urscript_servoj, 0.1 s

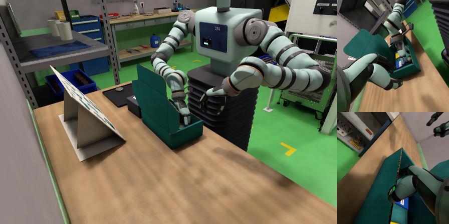R joints 63 6 -65 77 60 -66 22, 443 174 822, 13 -4 -99, 30 95 0, 78, tips 12 -6 105, 18 84 106, 3 84 106. L joints 20 68 -2 106 129 -91 -19, 432 328 965, 3 -8 -100, -37 93 -9, 30, tips 12 -18 104, 18 -60 105, 3 -60 105. Torso joints 250. Base. Camera 926 765 1355, -49 -70 -52, -81 59 -4
servoj([1.1071, 0.0970, -1.1264, 1.3430, 1.0503, -1.1466, 0.3834]) # right
rq_move(10) # right
set_thumb([0.012, -0.006, 0.105]) # right
set_index([0.018, 0.084, 0.106]) # right
set_middle([0.003, 0.084, 0.106]) # right
servoj([0.3508, 1.1872, -0.0294, 1.8486, 2.2516, -1.5917, -0.3230]) # left
rq_move(161) # left
set_thumb([0.012, -0.018, 0.104]) # left
set_index([0.018, -0.060, 0.105]) # left
set_middle([0.003, -0.060, 0.105]) # left
set_torso([0.250])
set_base([0.000, 0.000, 0.0000])

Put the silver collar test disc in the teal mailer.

servoj([1.1656, 0.1329, -1.0814, 1.4110, 1.1346, -1.2408, 0.4250]) # right
rq_move(160) # left
set_base([0.000, 0.000, -0.0001])
